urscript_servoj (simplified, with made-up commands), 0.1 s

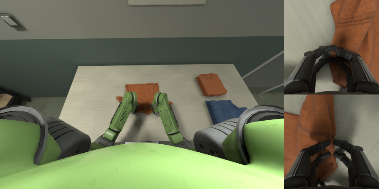R joints -17 -24 23 102 138 123 -44, 347 -113 13, 4 1 -100, -95 -32 -4, 6, tips 18 -10 144, 18 12 145, -18 11 145, -18 -10 144. L joints -25 -20 22 99 136 124 -44, 352 72 13, 3 -1 -100, 90 -43 3, 0, tips 19 6 144, 18 -3 143, -18 -8 145, -18 7 144. Torso joints 777. Base. Head 0 63. Camera 93 0 804, 46 0 -89, 0 -100 0
right: servoj([-0.3035, -0.4184, 0.3978, 1.7850, 2.4040, 2.1411, -0.7676])
right: rq_move(243)
right: set_thumb([0.018, -0.010, 0.144])
right: set_index([0.018, 0.012, 0.145])
right: set_middle([-0.018, 0.011, 0.145])
right: set_ring([-0.018, -0.010, 0.144])
left: servoj([-0.4352, -0.3427, 0.3812, 1.7360, 2.3819, 2.1703, -0.7668])
left: rq_move(255)
left: set_thumb([0.019, 0.006, 0.144])
left: set_index([0.018, -0.003, 0.143])
left: set_middle([-0.018, -0.008, 0.145])
left: set_ring([-0.018, 0.007, 0.144])
set_torso([0.777])
set_base([0.000, 0.000, 0.0000])
set_head([-0.0011, 1.0984])

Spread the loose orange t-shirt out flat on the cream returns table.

right: servoj([-0.3024, -0.4135, 0.3919, 1.7755, 2.4088, 2.1353, -0.7650])
right: rq_move(205)
right: set_thumb([0.018, -0.021, 0.147])
right: set_index([0.018, 0.021, 0.146])
right: set_middle([-0.018, 0.021, 0.147])
right: set_ring([-0.018, -0.021, 0.147])
left: servoj([-0.4348, -0.3409, 0.3790, 1.7316, 2.3832, 2.1699, -0.7663])
left: set_thumb([0.018, -0.020, 0.127])
left: set_index([0.018, 0.031, 0.118])
left: set_middle([-0.018, 0.031, 0.116])
left: set_ring([-0.018, -0.031, 0.116])
